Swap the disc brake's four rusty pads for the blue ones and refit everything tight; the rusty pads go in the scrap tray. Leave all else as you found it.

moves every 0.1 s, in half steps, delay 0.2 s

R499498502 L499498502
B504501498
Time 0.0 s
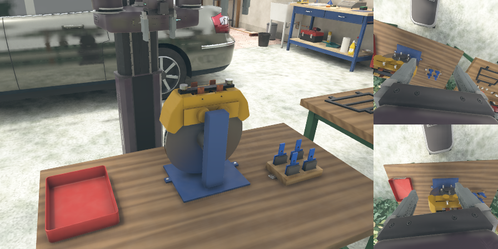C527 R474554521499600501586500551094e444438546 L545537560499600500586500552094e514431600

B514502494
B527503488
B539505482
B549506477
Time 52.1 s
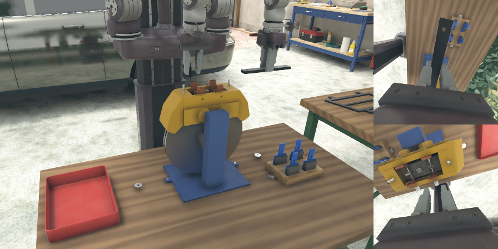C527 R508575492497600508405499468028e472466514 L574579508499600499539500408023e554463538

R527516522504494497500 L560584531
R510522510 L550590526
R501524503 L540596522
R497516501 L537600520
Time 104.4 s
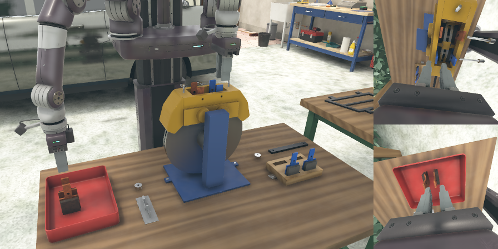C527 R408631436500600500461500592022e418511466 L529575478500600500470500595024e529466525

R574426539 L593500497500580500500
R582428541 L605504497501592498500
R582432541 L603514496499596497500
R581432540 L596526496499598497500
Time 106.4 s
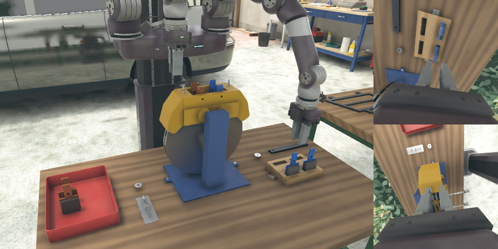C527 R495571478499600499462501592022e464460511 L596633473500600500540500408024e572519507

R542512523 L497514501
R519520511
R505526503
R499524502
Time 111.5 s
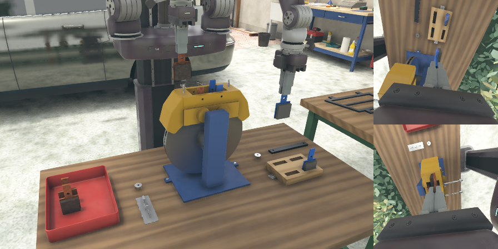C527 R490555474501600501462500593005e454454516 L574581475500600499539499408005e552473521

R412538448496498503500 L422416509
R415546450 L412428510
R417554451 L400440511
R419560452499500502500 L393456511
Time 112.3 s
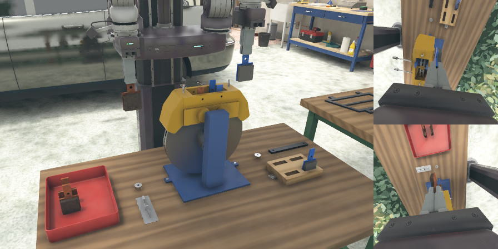C527 R454576452501600500462500592005e446465493 L537555479501600500539499408005e531458537

R428568457 L387498513
R428568457499498502500 L402500512
R428570457 L425502511
R436570462 L452510508
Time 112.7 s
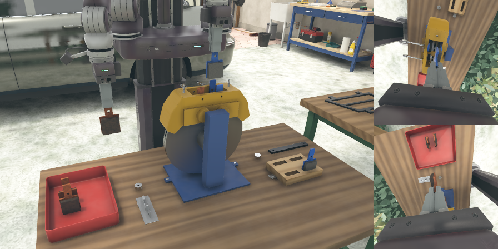C527 R439591442501600501462500592005e438476480 L514555481501600500539499408005e523458538

R450570470 L479522504
R469568482 L495528504
R486568492 L502528505
R497558501 L503518504
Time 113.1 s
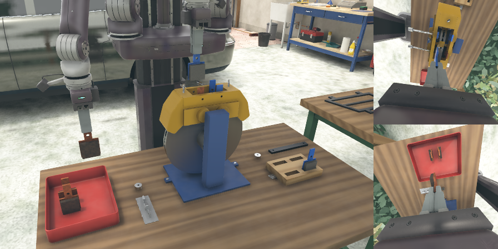C527 R427606435501600501461500592005e431490471 L505558482500600500539500408005e520459536

R501546503 L501506503
R501528503
R501510503
hold
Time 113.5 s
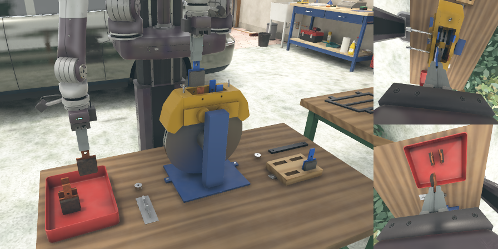C527 R425618434500600500461500592005e430499467 L505562482500600500539500408005e520460534

hold
hold
hold
hold
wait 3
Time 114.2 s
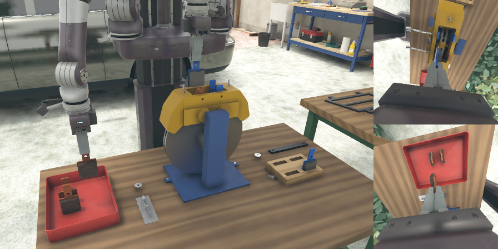C527 R425619434500600500461500592005e430499467 L505562482500600500539500408005e520460534

R504496505 L503498506
hold
L504498505
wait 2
R501516503 L505500503500500504500
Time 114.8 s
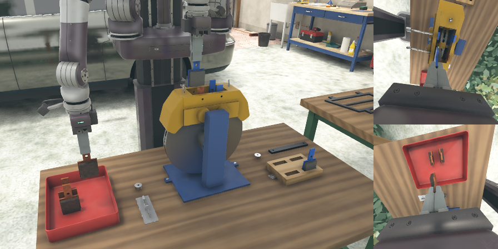C527 R426619434500600500461500592005e430499467 L506562482500600500539500408005e520460534

R500538500 L509506500500500509500
R502554501 L509514500501500510500
R502562501 L506518501
R501568503 L498518503501500503500
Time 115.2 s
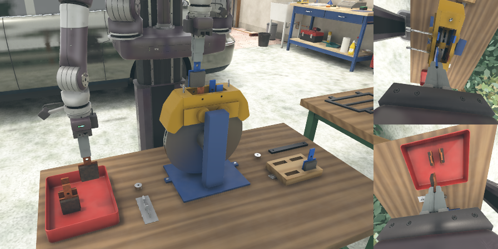C527 R426625434500600500461500592005e430506465 L507564482496600500539502408005e521461533

R499568502 L489514508
R501558503 L486510508
R501548503 L489510508
R501532503 L494512506
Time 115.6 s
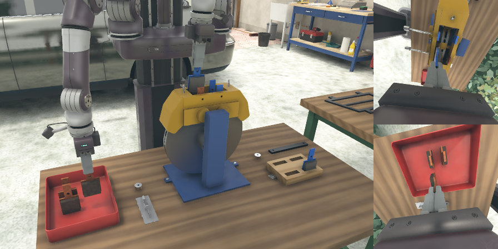C527 R426640434500600501461500592005e429519462 L506568482494600501539503408005e520462531

R501520503 L496516503
R500514500 L498520503
R499512502 L499522502
R501506503 L499524502500500500500
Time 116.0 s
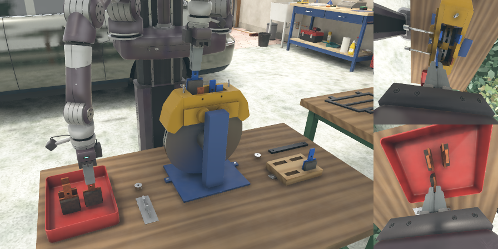C527 R426647434500600500461500592005e429525461 L505571483495600501539503408005e519464530

L499526502498500495500
L501530503497500494500
L501532503497500494500
L501530503
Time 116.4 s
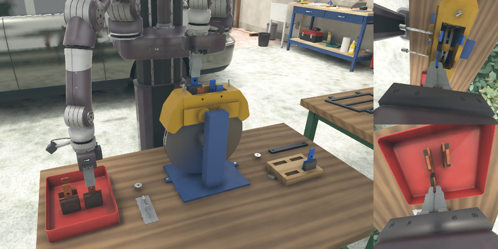C527 R426648434500600500461500592005e429526461 L505578483498600500539501408005e518467526

L502526501
L502520501
L503514502
L501508503
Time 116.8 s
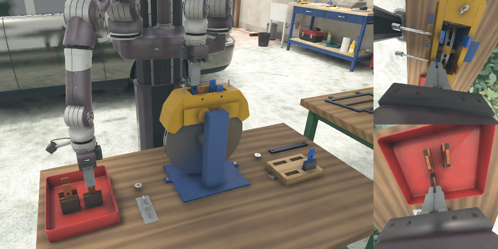C527 R426648434500600500461500592005e429526461 L504584483499600500539500408005e516471523

L501504503
L501504503
hold
hold
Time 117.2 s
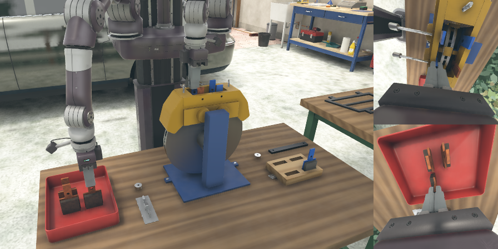C527 R426648434500600500461500592005e429526461 L505586483499600500539500408005e516471522

R501500503500500500517 L501502503500500500519
R501498503 L501498503
hold
R502492501 L502492505498500499500
R501478503 L502478505
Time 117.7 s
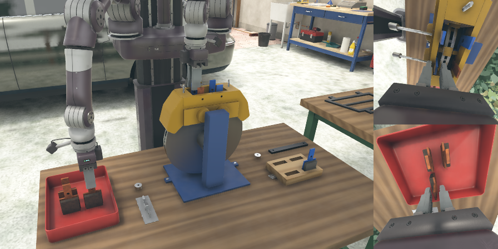C527 R426649434500600500461500592022e429526461 L504586483499600500539500408024e516471522

R501460503 L502462505
R501448503 L503456504
R503440504 L505456503
R506434506 L517470503
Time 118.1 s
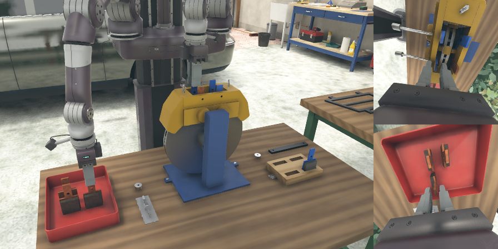C527 R426642434500600500461500592022e430519462 L505579483500600499539499408024e517467526

R516428509 L536482502
R536422518 L565492502
R555416524 L590496502
R568416531 L606500502
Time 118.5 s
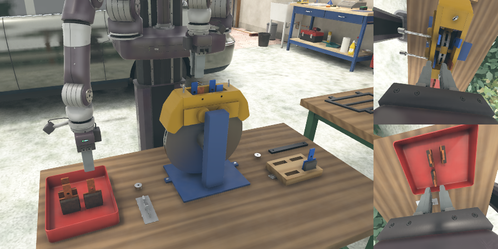C527 R428629435500600499461501592022e432505465 L510575483500600499539499408024e521465529

R571420533 L614500502
R573422534 L614502502
R573422534 L614506502
R570420535501502498500 L613514503500500496500
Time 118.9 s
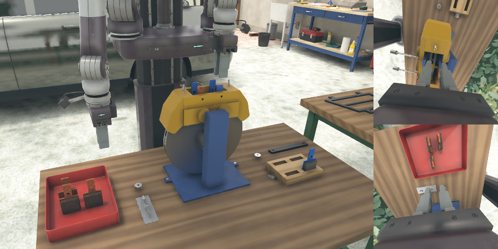C527 R442612441500600499461501592022e443489472 L532575482499600499539500408024e532465528

R571420533 L611520502
R573422534 L609530501
R575422535 L607538500
R576426536 L603548500
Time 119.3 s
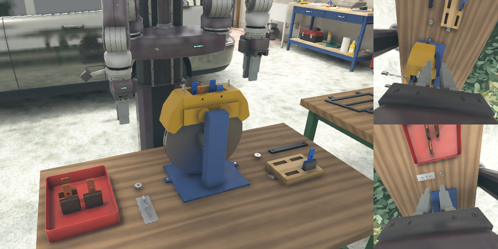C527 R457595448500600499462501592022e451475484 L555578482499600499539500408024e544469525

R578430537 L598556500
R583436540 L594564500
R588442540 L589568501
R593454543504500497500 L586572502
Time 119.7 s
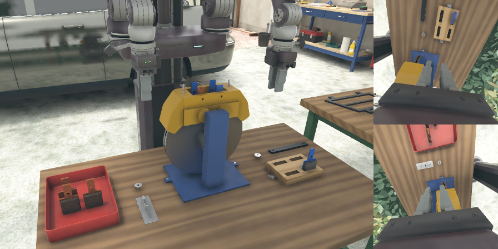C527 R473580455499600499462501592022e458465496 L576589481499600500539500408024e558479520

R596466545 L586574502
R599482544 L585574499
R597492543 L584574501
R584500538 L581576502
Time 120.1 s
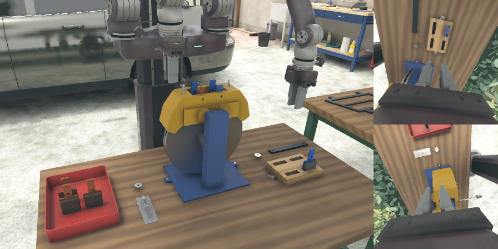C527 R492571464499600499462500592022e465463503 L595605481499600500539500408024e571495516

R563504531 L573576500499500497500
R538512519 L553574500
R516518509 L530570500
R503524504 L509560500
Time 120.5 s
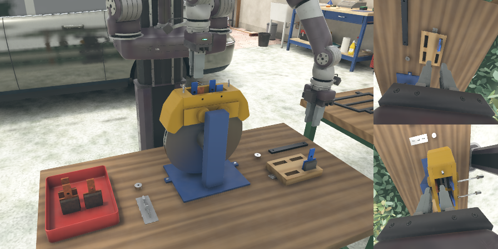C527 R509572470499600500462500592022e473465504 L611621481499600500539500408024e581513515

R499524502 L500552500
R497516501 L497540501
L497530501
L498514499
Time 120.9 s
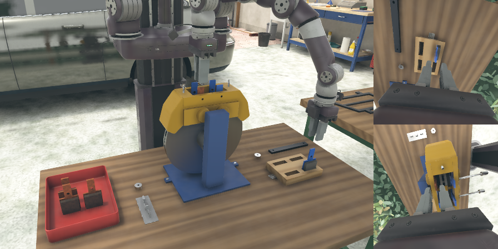C527 R510577471500600500462500592022e475467503 L614634481499600500539500408024e582524514

hold
hold
hold
hold
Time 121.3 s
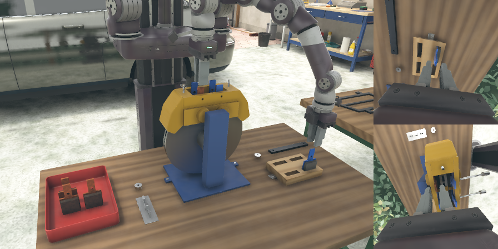C527 R510577471500600500462500592022e475467503 L614637480500600499539500408024e582526514

L499498502
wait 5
R496498500 L494496499
hold
R496500500
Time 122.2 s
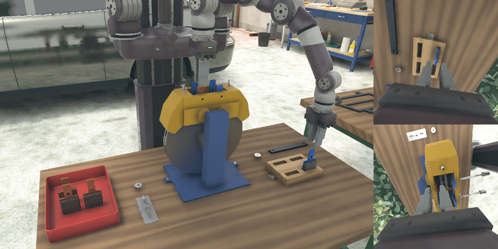C527 R510577471500600500462500592022e475467503 L614637480500600499539500408024e582526514

hold
hold
R496514503 L497510501
R498532503 L498524499
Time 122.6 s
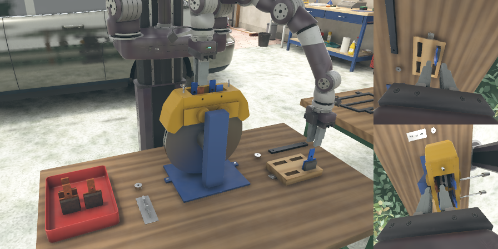C527 R509577471500600500462500592022e475468502 L613637480500600499539500408024e582526514

R499538502 L498534499
R497534501 L500534500
R496520503 L499530502
R496506503 L497524501
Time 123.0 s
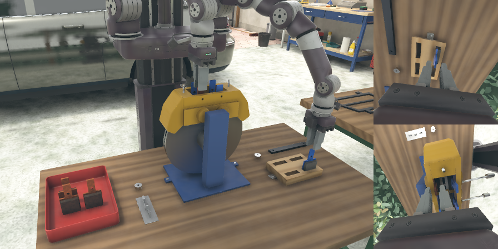C527 R510584471500600500462500592022e478471500 L613642480500600500539500408024e582533514

L496512503
hold
hold
hold
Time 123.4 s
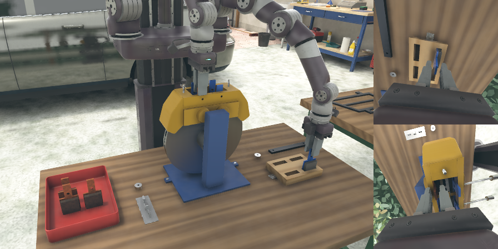C527 R509586471500600500462500592022e478472500 L613647480500600500539500408024e582537514

R497498501500500500478 L497498501500500500476
hold
hold
hold
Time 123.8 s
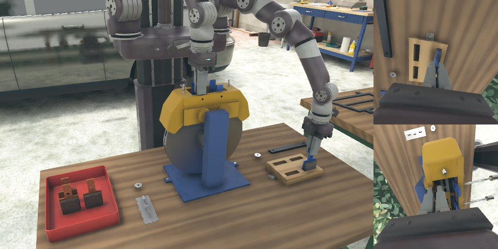C527 R509586471500600500462500592004e478472500 L613647480500600500539500408005e582537514

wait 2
R497496501 L497494501
R497480501 L498478499
R497458501 L500460500
R496442503 L499442502500494500500
R496432503 L496432503500486500500
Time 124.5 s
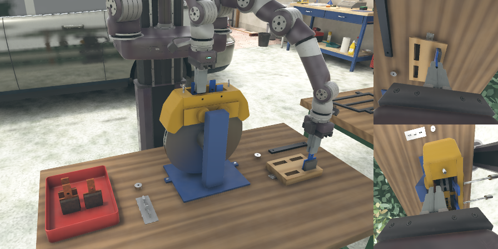C527 R510582471500600500462500592005e476470501 L614643480500600500539500408005e582533514

R496430503 L486420501500476500500
R496430503 L476412498500464500500
R497432501 L459406495500448500500
R497436501 L445404497500438500500
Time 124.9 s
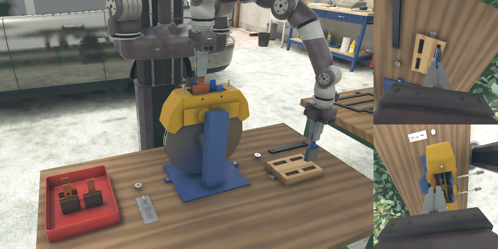C527 R509568471500600500462500592005e471463506 L611628480500600499554499416005e580517514

R493448501 L437404497500432500500
R485460498 L434404495501428503500
R464476491 L434404495501428503500
R441488483 L434404495499428502500
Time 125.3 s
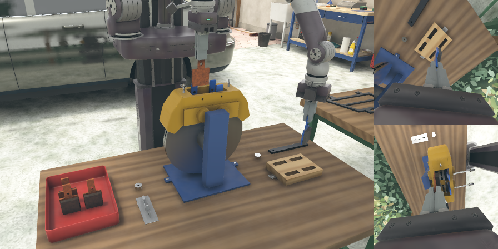C527 R508557471500600500462500592005e466459510 L599608479501600499587499451005e572497515

R418494475 L434404495499430502500
R402500470 L433404497501428503500
R397510467 L433404497502428501500
R397520467 L432406494500428500500
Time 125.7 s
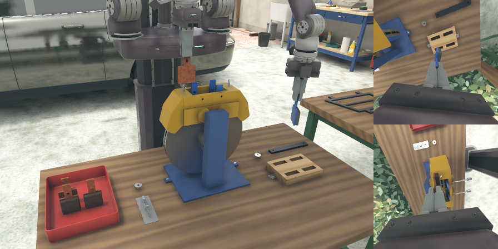C527 R493555466501600501462500592005e459456510 L586588478501600500600499502005e560480519

R398532468 L430410493499428502500
R402542470 L425412495499426502500
R408550472 L419420494499424502500
R410558473 L410428493499424502500
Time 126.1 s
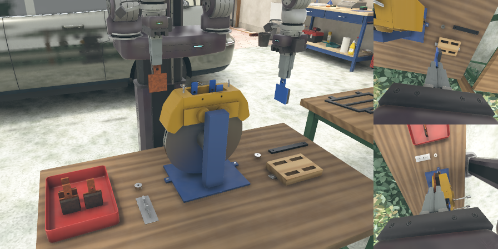C527 R470564458501600501462500592005e452457506 L569567477501600500581499558005e549468526

R414562473 L404442492501424503500
R416564474 L397452491501426503500
R418566475498498503500 L393464491499428502500
R418568475 L389476493499430502500
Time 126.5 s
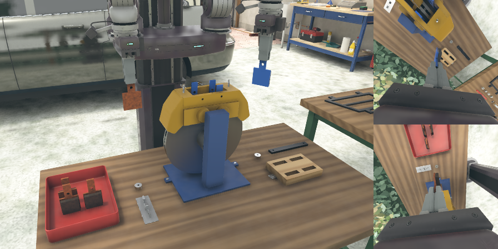C527 R454576453501600501462500592005e447463496 L552557475500600501545499589005e538461531

R419568477 L388488492499432502500
R420568476 L388494492499436502500
R420568476 L392498492499438502500
R422568475 L401498493501444503500
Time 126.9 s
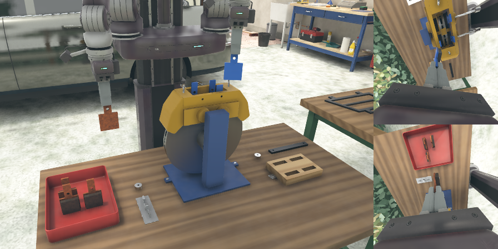C527 R437591447500600500461500592005e438473484 L528554473501600500496500600005e529460532

R437570481 L422502496501456503500
R454570488 L446506498499468502500
R476566494 L472516501500482500500
R491562500 L490524501
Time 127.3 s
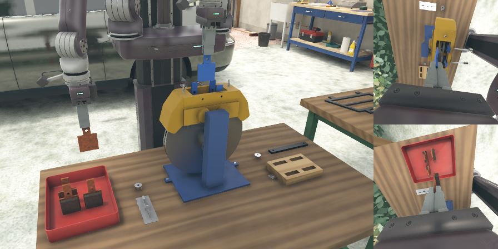C527 R423606443500600500461500592005e429486475 L511555472500600500464500593005e522461530

R501550503 L499526502
R503538502 L501524503499500502500
R501520503 L502514505
R501504503
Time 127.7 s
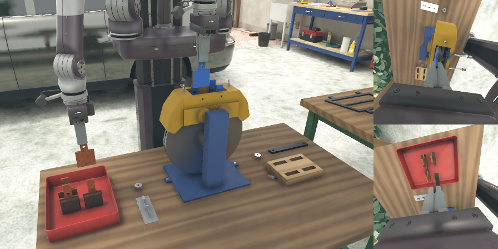C527 R422618442500600500461500592005e427496470 L510561472500600501461499592005e521463527

hold
hold
hold
hold
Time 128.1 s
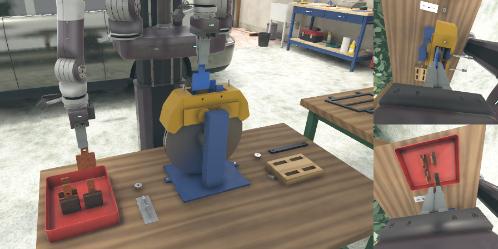C527 R422619442500600500461500592005e427496470 L510562472500600501461499592005e521464527

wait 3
R504494505 L503496506
hold
R503496504 L504498505
hold
